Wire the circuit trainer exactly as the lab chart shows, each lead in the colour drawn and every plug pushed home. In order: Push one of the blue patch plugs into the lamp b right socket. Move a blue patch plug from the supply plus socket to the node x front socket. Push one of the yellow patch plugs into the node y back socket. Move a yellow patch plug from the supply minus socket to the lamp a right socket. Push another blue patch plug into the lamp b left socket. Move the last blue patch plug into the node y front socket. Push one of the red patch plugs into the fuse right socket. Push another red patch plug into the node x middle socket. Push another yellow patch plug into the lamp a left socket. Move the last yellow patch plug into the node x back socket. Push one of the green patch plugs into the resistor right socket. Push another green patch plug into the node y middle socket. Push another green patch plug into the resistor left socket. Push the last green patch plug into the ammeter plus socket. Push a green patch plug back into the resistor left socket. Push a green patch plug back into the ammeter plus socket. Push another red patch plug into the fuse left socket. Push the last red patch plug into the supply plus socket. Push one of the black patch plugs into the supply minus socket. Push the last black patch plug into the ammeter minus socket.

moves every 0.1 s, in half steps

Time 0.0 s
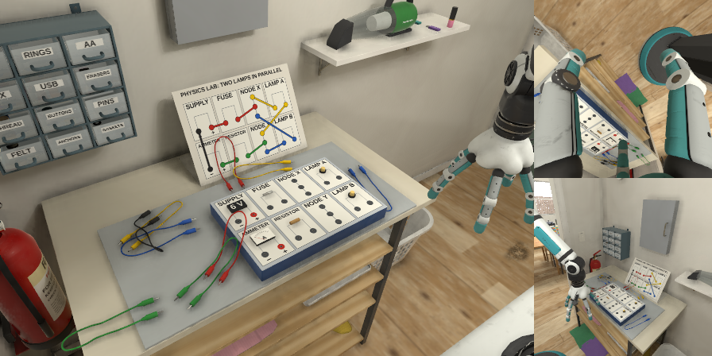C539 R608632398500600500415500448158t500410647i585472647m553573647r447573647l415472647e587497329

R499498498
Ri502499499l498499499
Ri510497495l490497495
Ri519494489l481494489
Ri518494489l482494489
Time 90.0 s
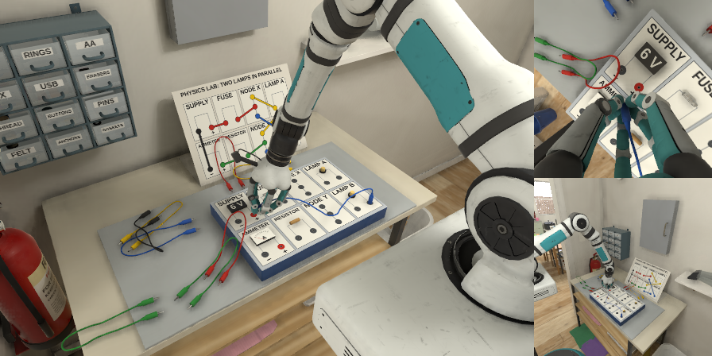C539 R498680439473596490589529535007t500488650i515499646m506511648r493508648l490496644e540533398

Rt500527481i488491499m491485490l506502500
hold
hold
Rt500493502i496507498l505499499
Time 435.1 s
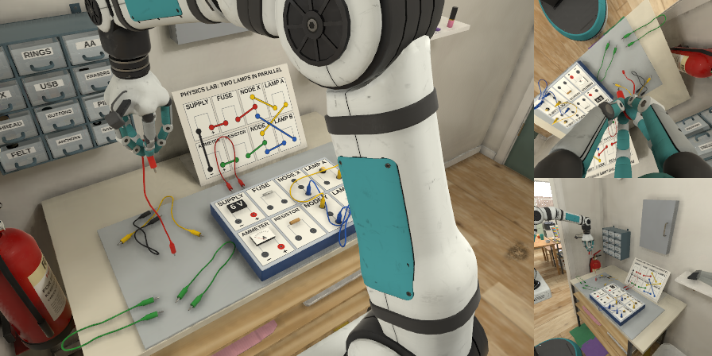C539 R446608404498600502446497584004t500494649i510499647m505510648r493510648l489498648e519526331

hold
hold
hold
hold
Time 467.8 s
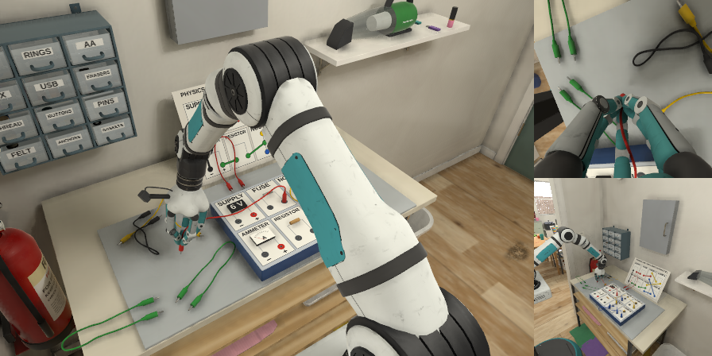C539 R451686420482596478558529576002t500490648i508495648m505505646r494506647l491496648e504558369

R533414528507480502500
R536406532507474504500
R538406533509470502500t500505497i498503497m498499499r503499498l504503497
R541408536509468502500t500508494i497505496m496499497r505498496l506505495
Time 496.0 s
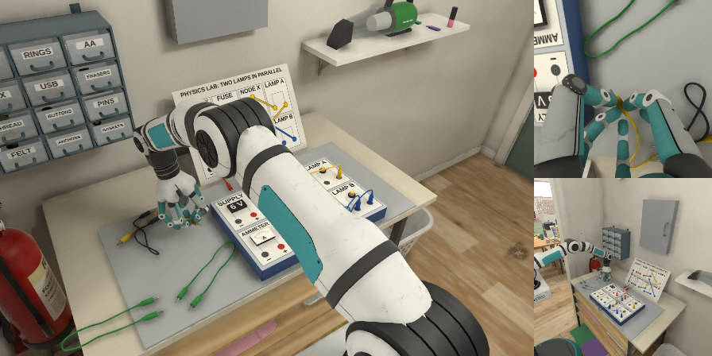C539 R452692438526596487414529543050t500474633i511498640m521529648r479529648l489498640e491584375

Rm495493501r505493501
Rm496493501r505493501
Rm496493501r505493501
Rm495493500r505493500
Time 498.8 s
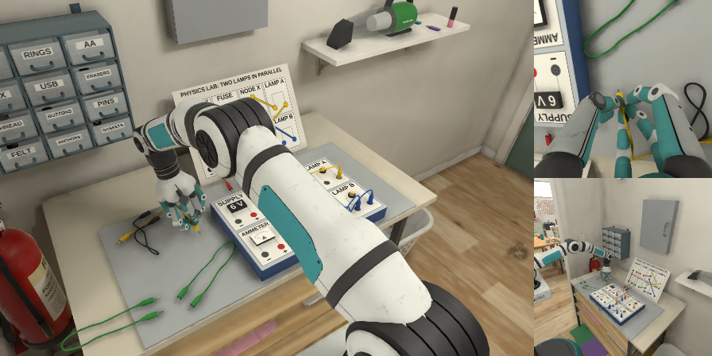C539 R452692438526596487414529543007t500488647i521493642m505509648r494510649l479493642e491584375

Rt500492504m499499499r504495496
Rt500484502m498497498r504492494
Rt500489499m499498499r503494496
Ri499501501r501498499l501501501
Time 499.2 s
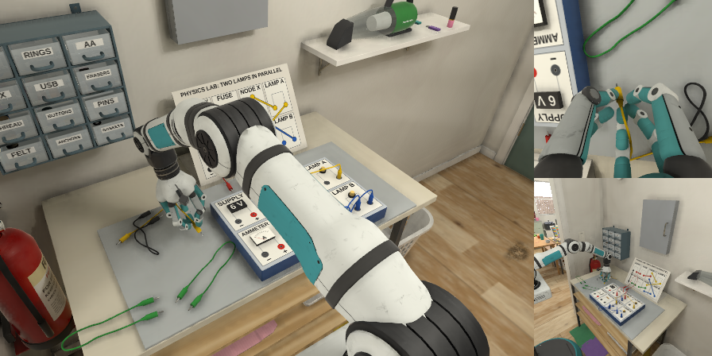C539 R452692438526596487414529543012t500475649i521493642m507507647r495505645l479493642e491584375

Rt500503498i497501502r501501501l503501502
Rt500505499i495502501l505502501
Ri496502501l505502501
Ri498501502l502501502
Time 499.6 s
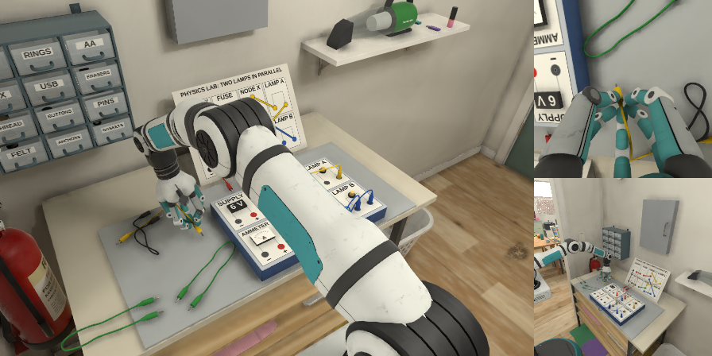C539 R452692438526596487414529543010t500479647i517495644m507507648r494506647l483495644e491584375

Rt500513500i492503500m496498498r503499499l508503500
Rt500513499
Rt500512498i492502500l508502500
Rt500511496i492502499l508503499
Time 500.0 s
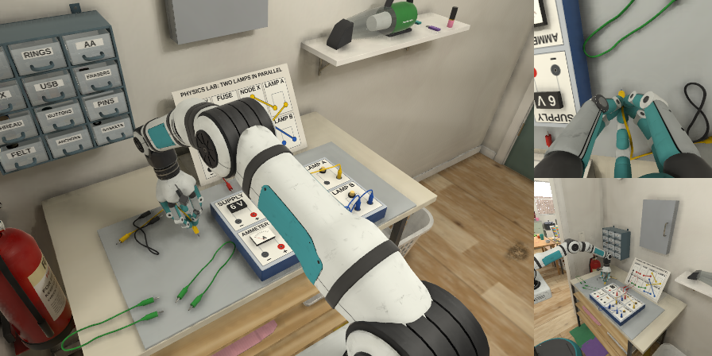C539 R452692438526596487414529543004t500489648i512496645m507508648r494507647l487496645e491584375

Rt500514494i493502499l508503499
Ri495502499l506502499
Rt500506496i495501499
Rt500503497r501495497
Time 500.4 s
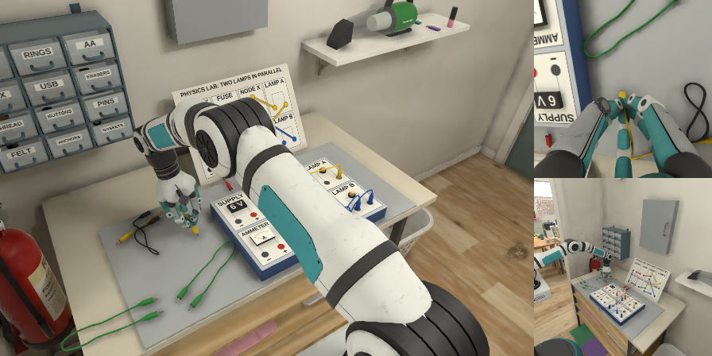C539 R452692438526596487414529543004t500492647i510498647m506509648r495510648l489498647e491584375

Rt500502498m498495497
Ri494500498m496492495
Rt500504498i492501497m495489493r503494497l506501497
Rt500506497i490501495m495488492r504492495l508502496
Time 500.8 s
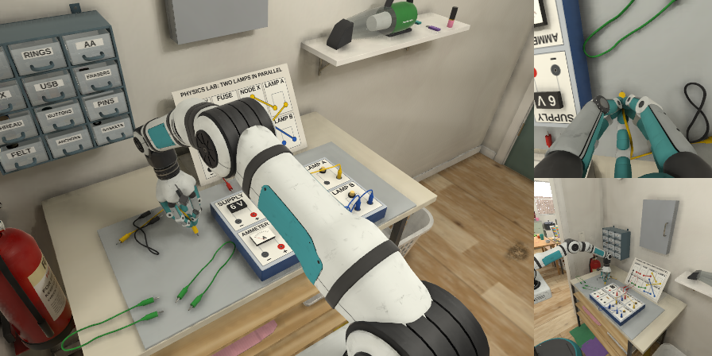C539 R452692438526596487414529543002t500491647i508497647m505507647r494508647l491497647e491584375

Rt500509495i489502494m494486491r506489493l511502494
R504498499503500503500t500511493i487503492m494486490r508488491l514503492
R505500496505500511500
R509500495509500518500
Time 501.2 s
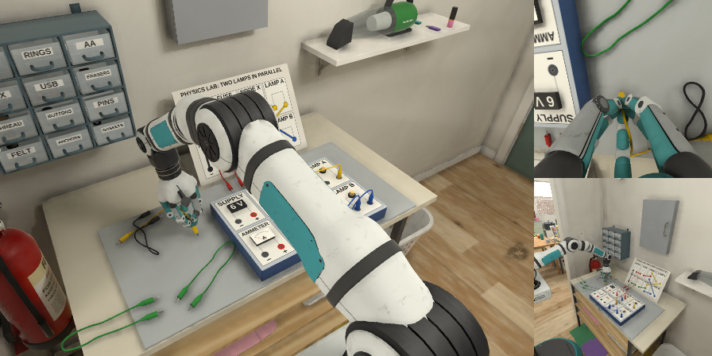C539 R452692438521597490413524543001t500491647i507496647m505506646r494507647l491497647e492581374

R511502495510500522500t500503498i498502498m498499499r502498498l503502498
R513504494510500522500t500506497i497503497m497498498r504496497l506503497
R519502493510500522500t500508496i496505496m496496497r506494495l508504495
R523502492509500518500t500510495i494504495m494493496r507490493l511504493
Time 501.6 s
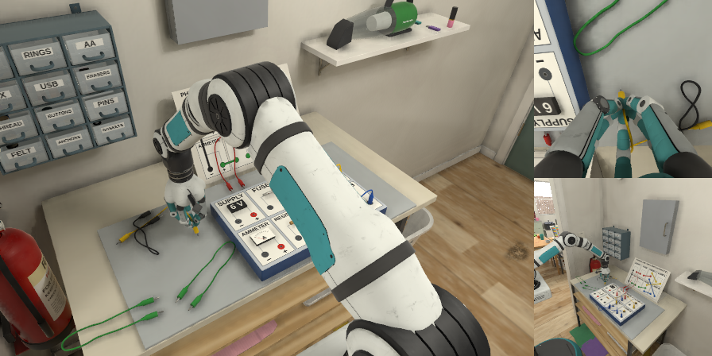C539 R454691437506600498411506545002t500492646i508499646m505508647r495509647l492498646e497569372

R517502493t500511494i491504494m493490494r508487491l513504492
R507504496t500512493i489503494m493489493r507486491l515503491
hold
hold
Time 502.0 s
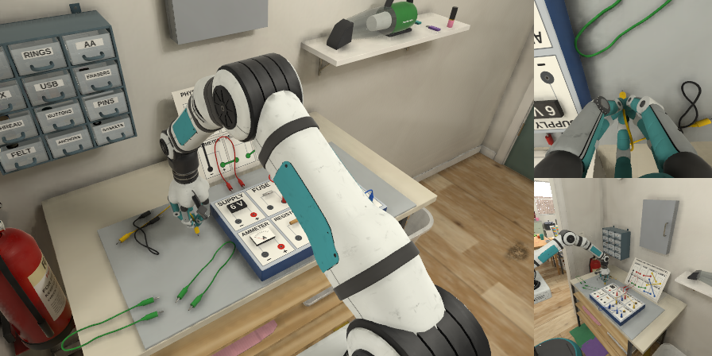C539 R455691437503600499411503545002t500493646i508499646m505508647r495509647l492498646e499566371

R499476498
R496444499500498500500
R488414501501496502500
R486402502500494500500
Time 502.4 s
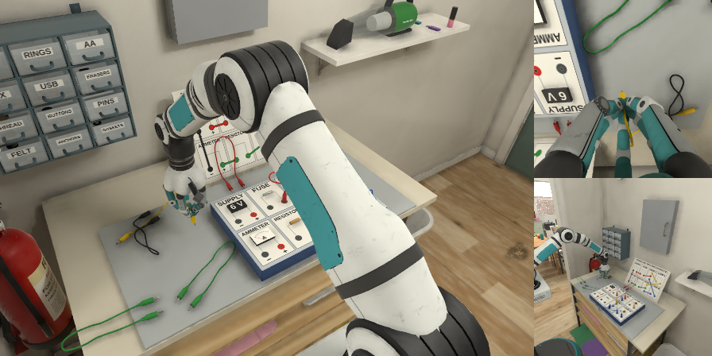C539 R453678437503600499410503543002t500493646i508499646m505508647r495509647l492498646e500560369

R482398503500494500500
R480400503498492501500
R478402502499492502500
R473402501501492502500
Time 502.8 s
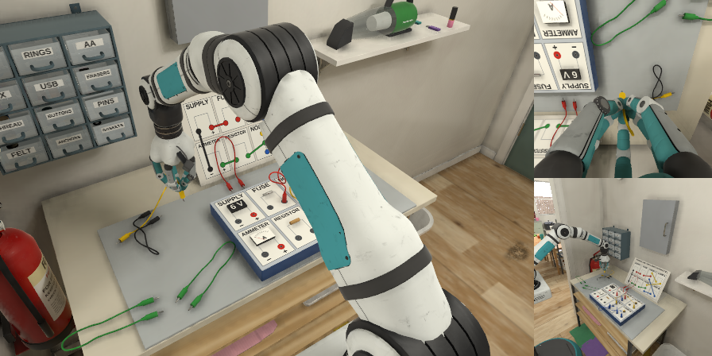C539 R448657438502600499407502538002t500493646i508499646m505508647r495509647l492498646e502553364

R469402500501492502500
R466404499501490502500
R466404499503490503500
R470404498505490505500
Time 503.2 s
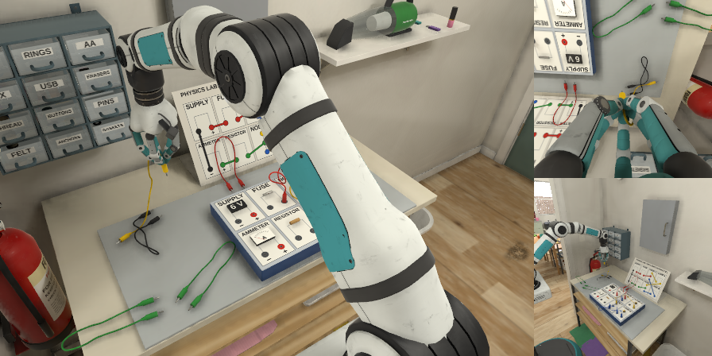C539 R440637438500600501405500531002t500493646i508499646m505508647r495509647l492498646e502550360

R476402496508490506500
R482400497508490508500
R491396496511492509500
R499400496513494511500
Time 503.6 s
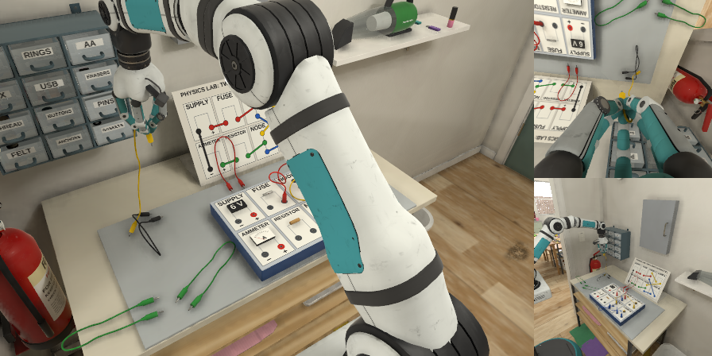C539 R436616437494599508403492525002t500493646i508499646m505508647r495509647l492498646e504544355

R505406496511494509500
R510416497508494508500
R512432499508496506500
R510448497508498506500
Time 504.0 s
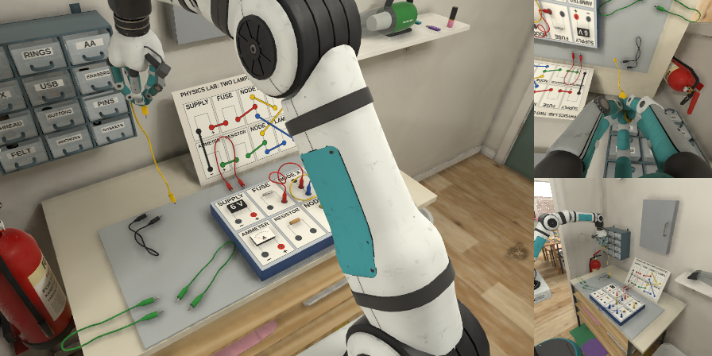C539 R437599437488598515403485520002t500493646i508499646m505508647r495509647l492498646e509537349

R507470496
hold
hold
hold
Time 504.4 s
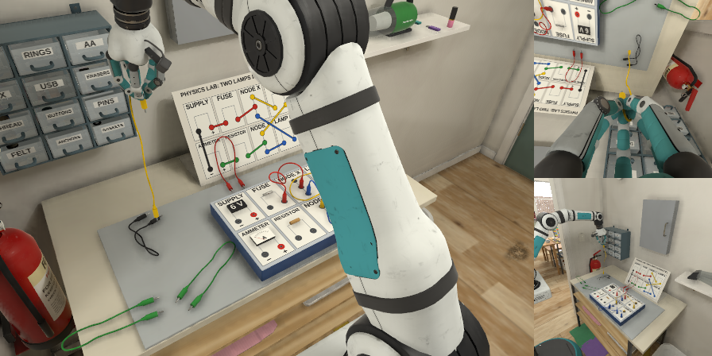C539 R438597437487598516403484520002t500493646i508499646m505508647r495509647l492498646e510536348

hold
hold
hold
hold
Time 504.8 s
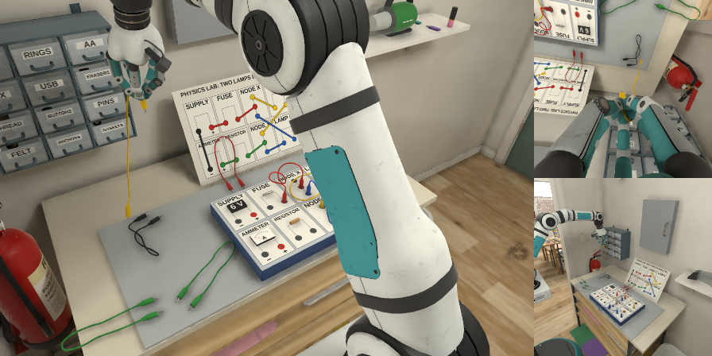C539 R438597437487598516403484520002t500493646i508499646m505508647r495509647l492498646e510536348

hold
hold
hold
hold
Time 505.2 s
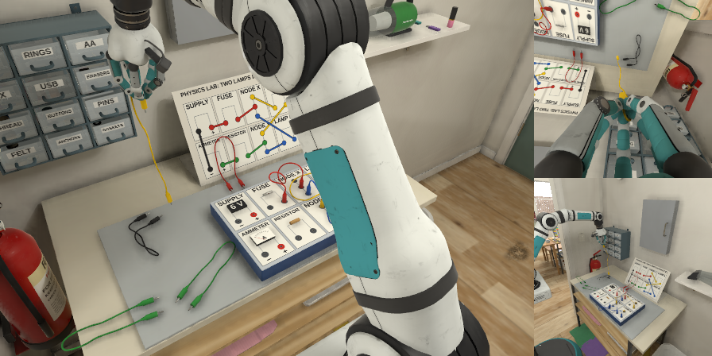C539 R438597437487598516403484520002t500493646i508499646m505508647r495509647l492498646e510536348

hold
hold
hold
hold
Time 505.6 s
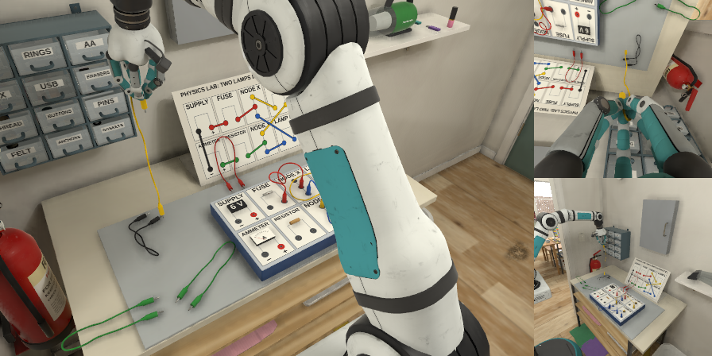C539 R438597437487598516403484520002t500493646i508499646m505508647r495509647l492498646e510536348

hold
hold
hold
hold
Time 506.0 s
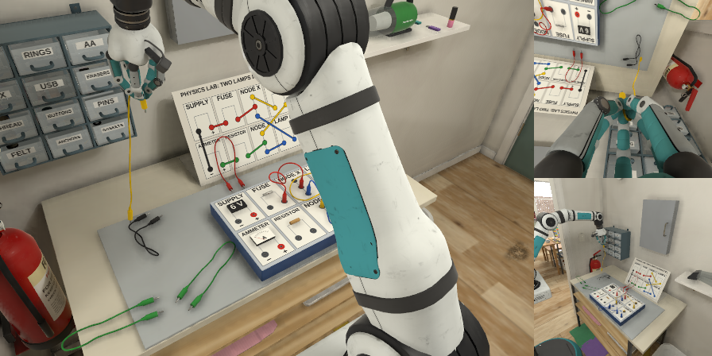C539 R438597437487598516403484520002t500493646i508499646m505508647r495509647l492498646e510536348

hold
hold
hold
hold
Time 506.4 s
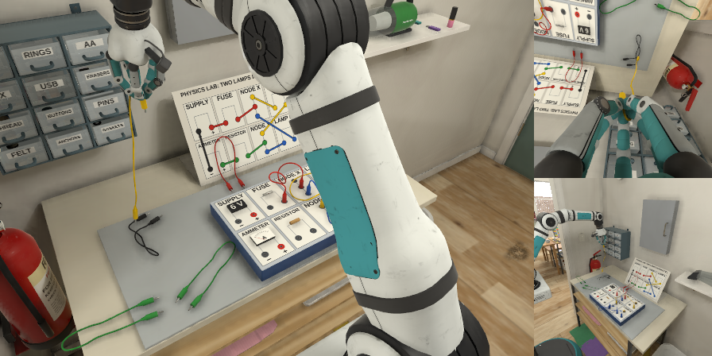C539 R438597437487598516403484520002t500493646i508499646m505508647r495509647l492498646e510536348

hold
hold
hold
hold
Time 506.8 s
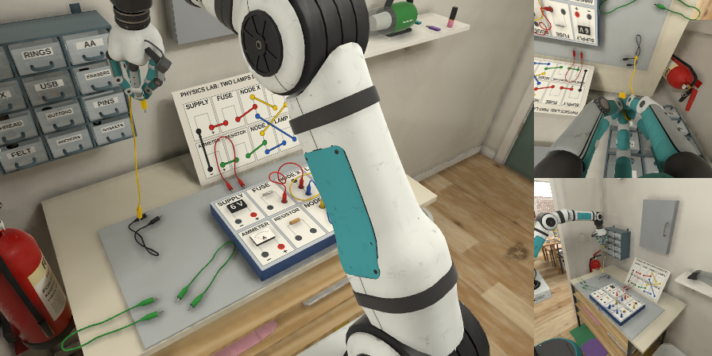C539 R438597437487598516403484520002t500493646i508499646m505508647r495509647l492498646e510536348

hold
hold
hold
hold
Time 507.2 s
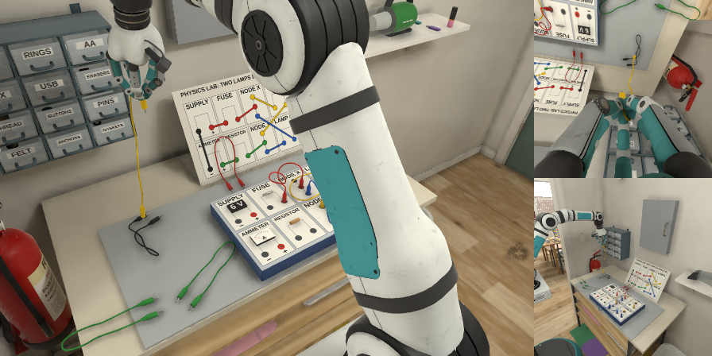C539 R438597437487598516403484520002t500493646i508499646m505508647r495509647l492498646e510536348

hold
hold
hold
hold
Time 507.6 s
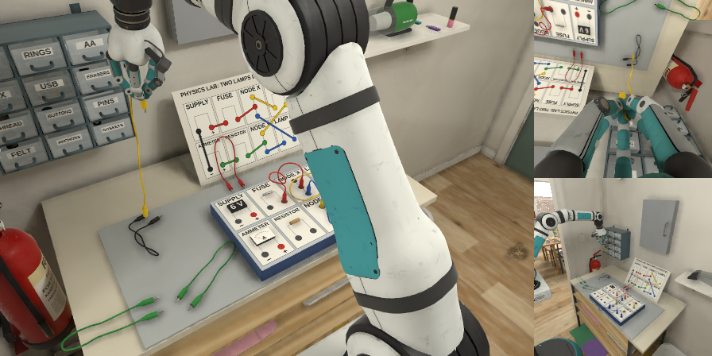C539 R438597437487598516403484520002t500493646i508499646m505508647r495509647l492498646e510536348

hold
hold
hold
hold
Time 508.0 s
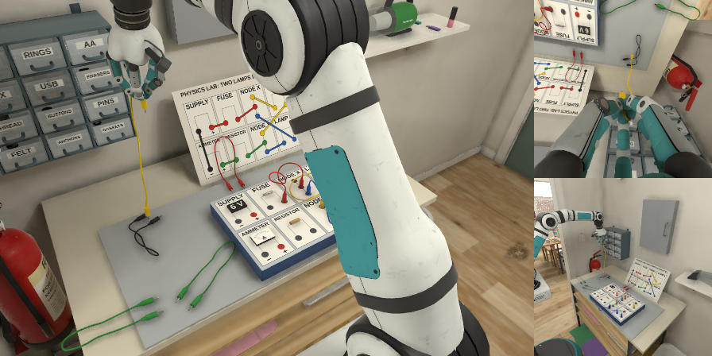C539 R438597437487598516403484520002t500493646i508499646m505508647r495509647l492498646e510536348

hold
R523496500500496500500
R544496502499494498500
R565494503497490497500
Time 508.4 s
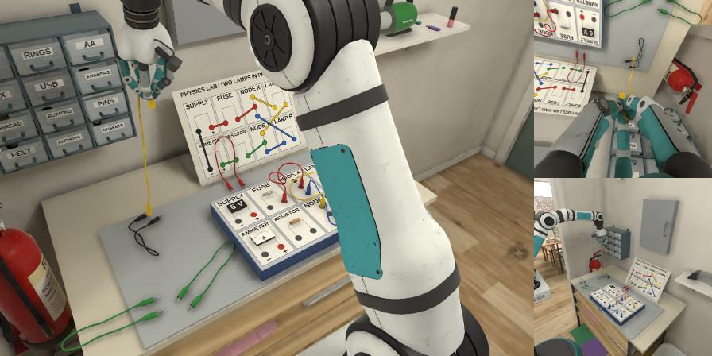C539 R443597437488598515403485517002t500493646i508499646m505508647r495509647l492498646e513534347

R577496501496486495500
R583502500498482494500
R583506500500480494500
R581510500500480492500
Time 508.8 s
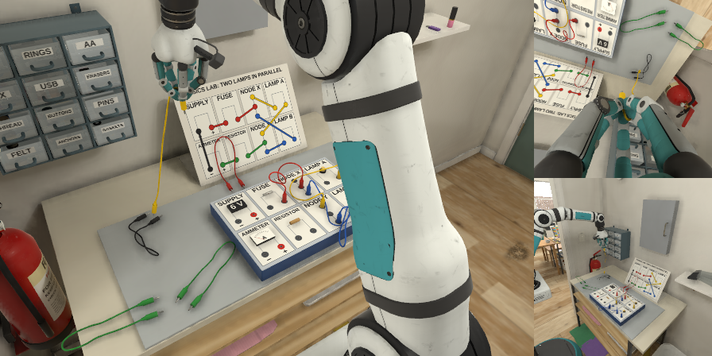C539 R460598437490599513401489504002t500493646i508499646m505508647r495509647l492498646e520530343

R581516500495480491500
R581522498493480491500
R579524499493480491500
R576526498493480491500
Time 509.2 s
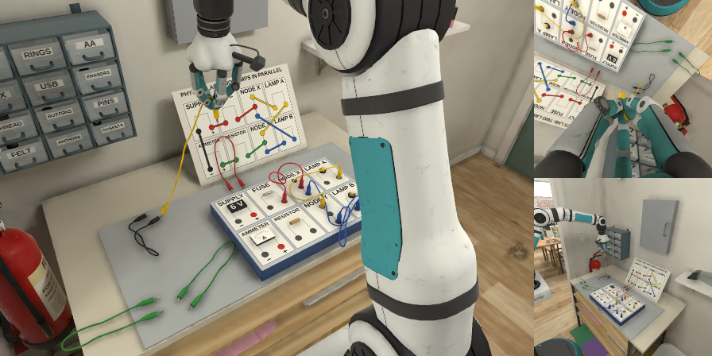C539 R477603437494600507401495489002t500493646i508499646m505508647r495509647l492498646e525528342

R574526498493482491500
R568524498496486493500
R560520498496488495500
R545514498497492497500
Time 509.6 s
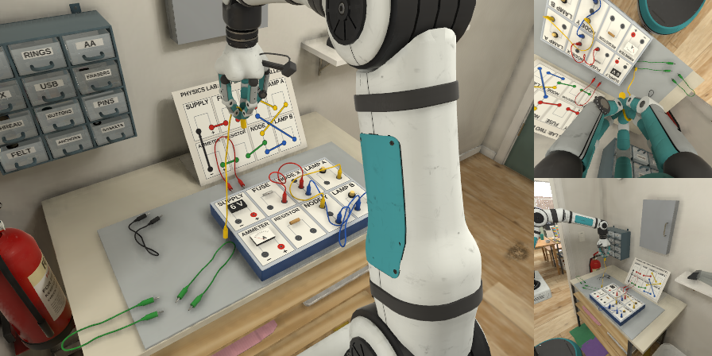C539 R490608437498600504402499479002t500493646i508499646m505508647r495509647l492498646e529527342

R531510498
R514504498499498498500
hold
hold
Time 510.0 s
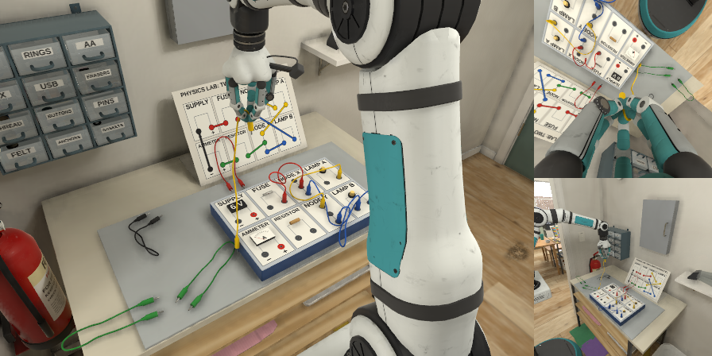C539 R493610437499600503403500477002t500493646i508499646m505508647r495509647l492498646e530527342

hold
hold
R504498499
hold
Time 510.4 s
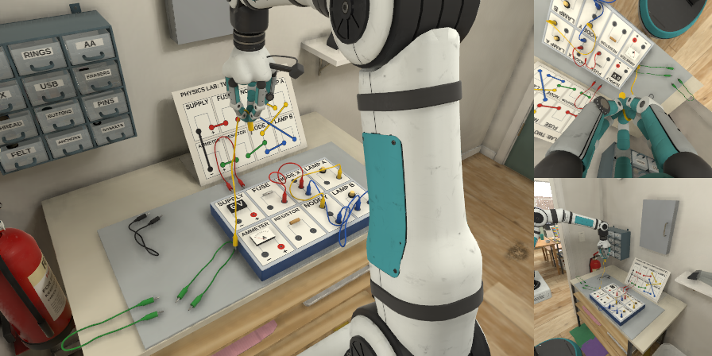C539 R493609437499600503403500478002t500493646i508499646m505508647r495509647l492498646e530527342

hold
hold
hold
hold
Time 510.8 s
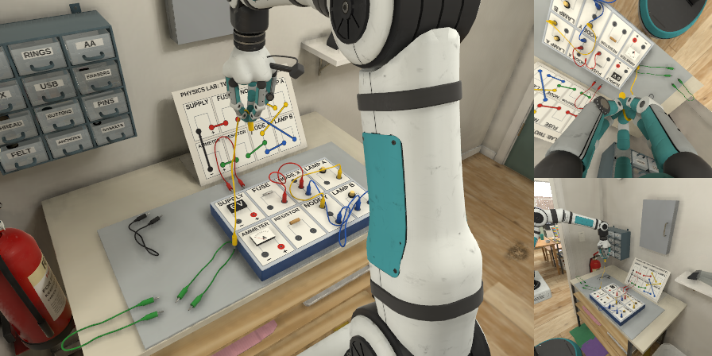C539 R493610437499600503403500478002t500493646i508499646m505508647r495509647l492498646e530527342

hold
hold
hold
hold
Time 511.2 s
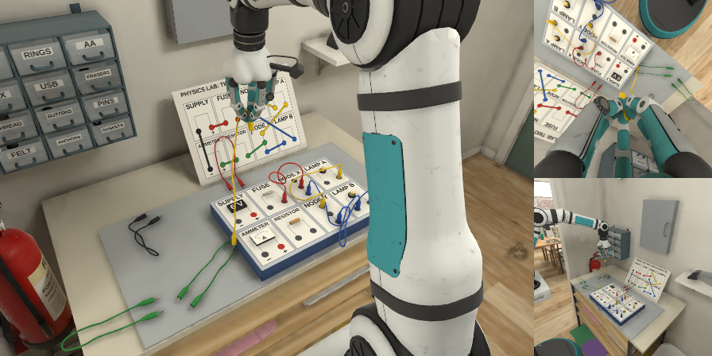C539 R493610437499600503403500478002t500493646i508499646m505508647r495509647l492498646e530527342

hold
hold
hold
hold
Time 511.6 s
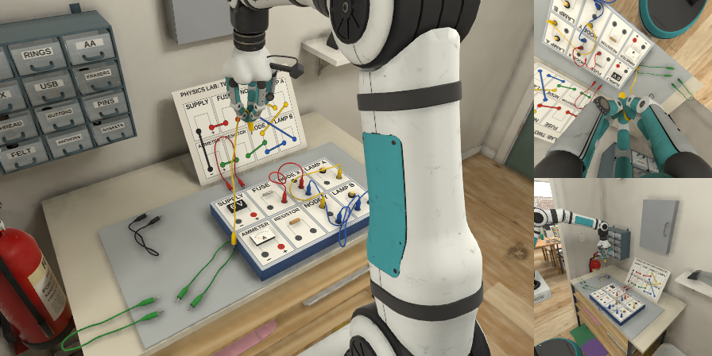C539 R493610437499600503403500478002t500493646i508499646m505508647r495509647l492498646e530527342

hold
R499482498502500501500
R498468499507500502500
R496458501507500504500
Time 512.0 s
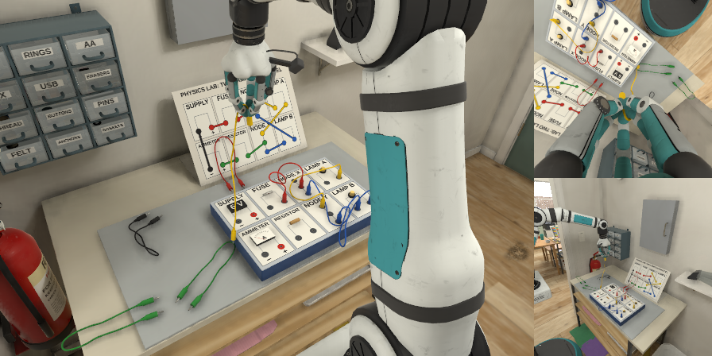C539 R492605437498600506403499477002t500493646i508499646m505508647r495509647l492498646e530526340

R497458505507500502500
R502462514505500503500
R508468521505500503500
R511478524507500502500
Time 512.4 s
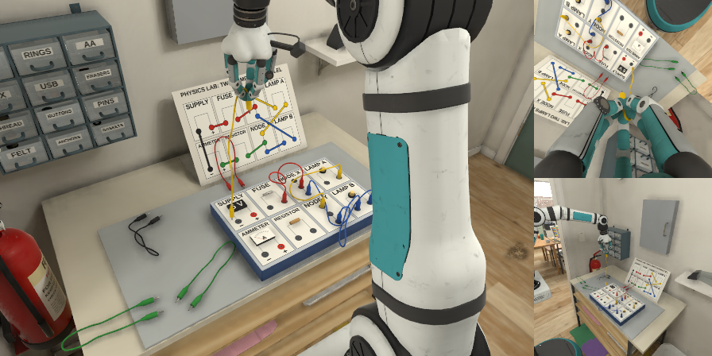C539 R493598441496599510403499478002t500493646i508499646m505508647r495509647l492498646e531526339

R510486520507500502500
R508492512505500503500
hold
R503500497502500499500
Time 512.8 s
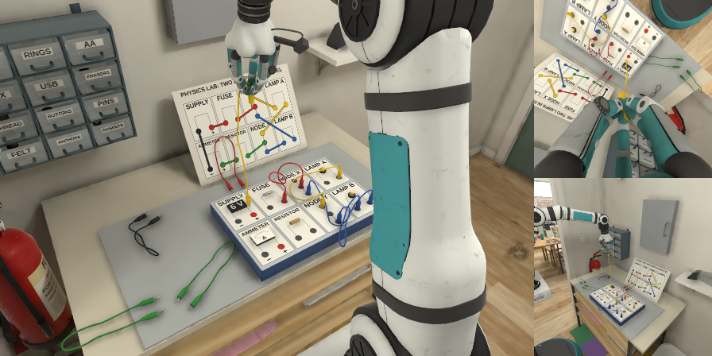C539 R494597443495599513403498477002t500493646i508499646m505508647r495509647l492498646e531526340

R501498498
R501498498
hold
hold
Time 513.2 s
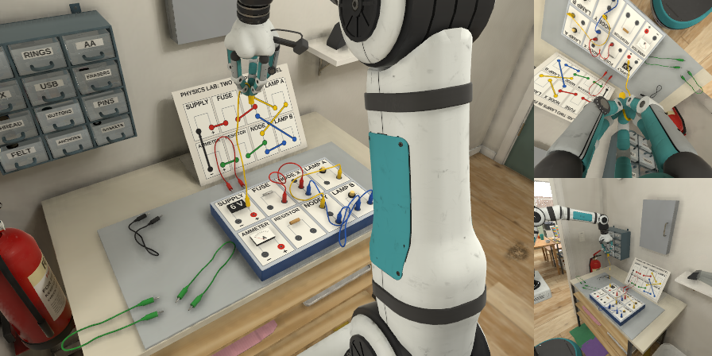C539 R493597443495599513403499477002t500493646i508499646m505508647r495509647l492498646e531526340

hold
hold
hold
hold
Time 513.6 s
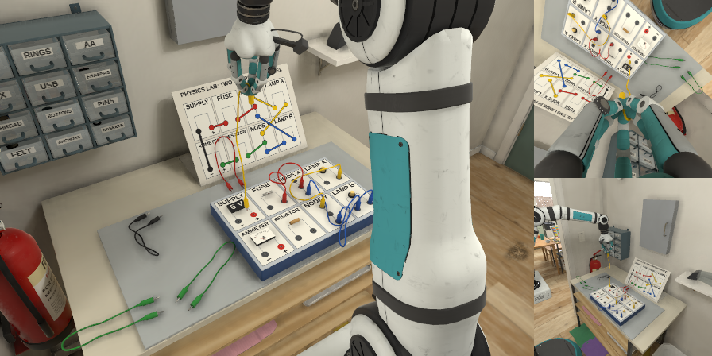C539 R493597443495599513403499477002t500493646i508499646m505508647r495509647l492498646e531526339

hold
hold
hold
hold
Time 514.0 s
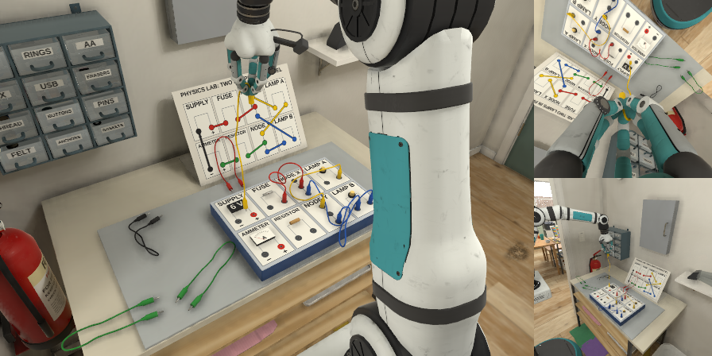C539 R493597443495599513403499477002t500493646i508499646m505508647r495509647l492498646e531526339

hold
hold
hold
hold
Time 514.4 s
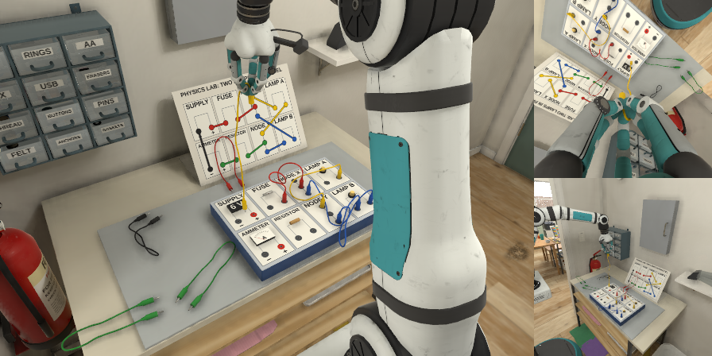C539 R493597443495599513403499477002t500493646i508499646m505508647r495509647l492498646e531526339

hold
hold
hold
hold
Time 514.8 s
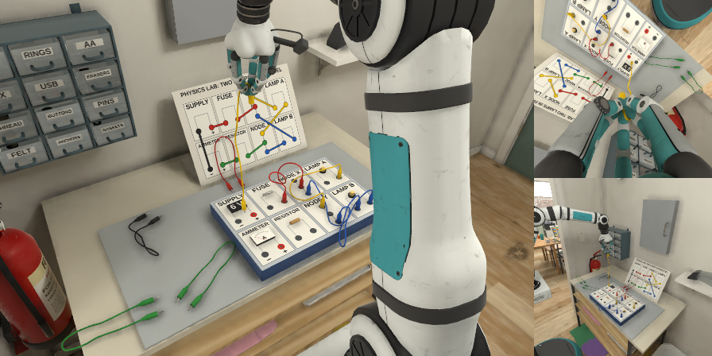C539 R493597443495599513403499477002t500493646i508499646m505508647r495509647l492498646e531526339

hold
hold
hold
hold
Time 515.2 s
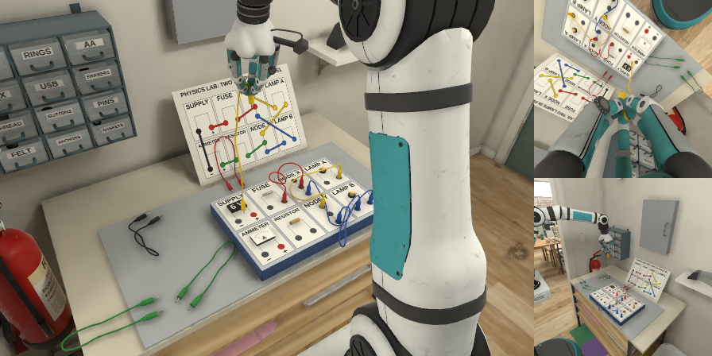C539 R493597443495599513403499477002t500493646i508499646m505508647r495509647l492498646e531526339

hold
hold
hold
hold
R500500494498500501500
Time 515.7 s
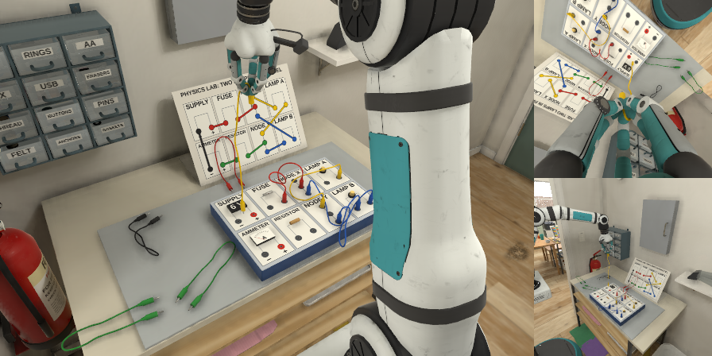C539 R493597443495599513403499477002t500493646i508499646m505508647r495509647l492498646e531526339

R500500485496500499500
R499502482495500497500
R499502482495500497500
R499502482
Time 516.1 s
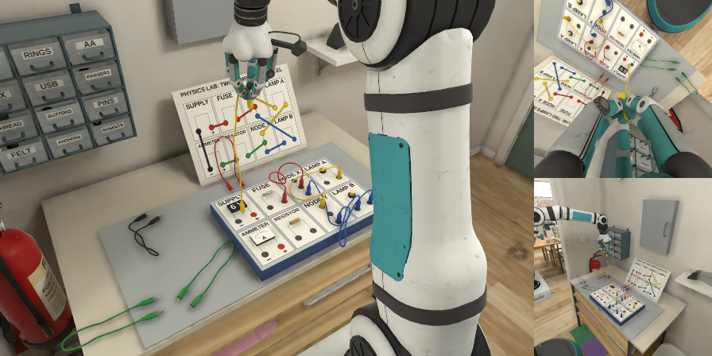C539 R493598440497599510403499478002t500493646i508499646m505508647r495509647l492498646e531526339

R500502484
R502504483498500501500
R502506485496500499500
R501510489
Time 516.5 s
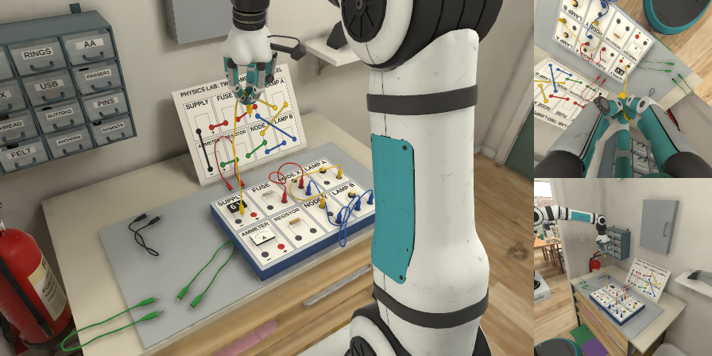C539 R492599436497600508403499477002t500493646i508499646m505508647r495509647l492498646e531525337

R502514493
R505516496
R507516502498500501500
R517520510494500500500
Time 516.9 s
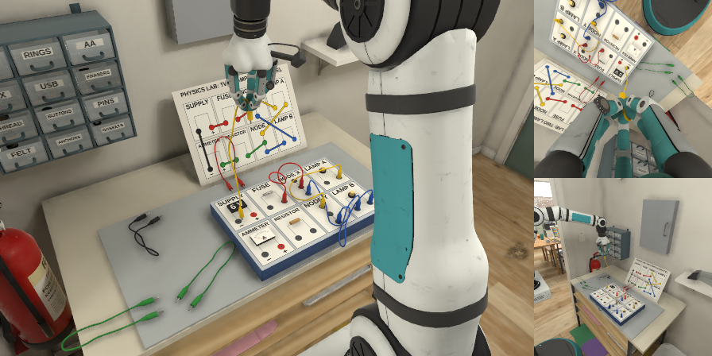C539 R493603436498600506403499477002t500493646i508499646m505508647r495509647l492498646e531525338

R530528519491500496500
R545538529491500496500
R553546535493500498500
R558548538496500499500
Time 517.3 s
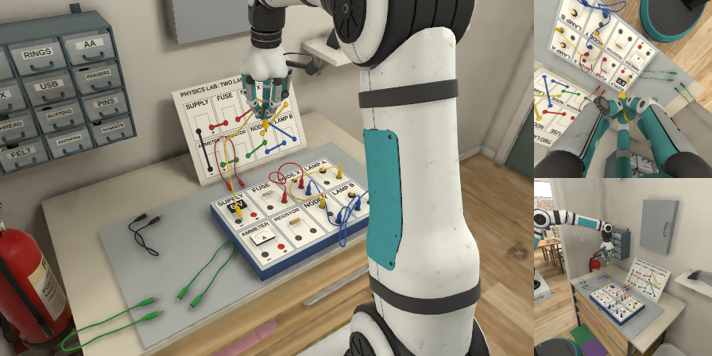C539 R503612443500600500403500478002t500493646i508499646m505508647r495509647l492498646e531529346

R561548539
R561548541
R559548542
R557550540
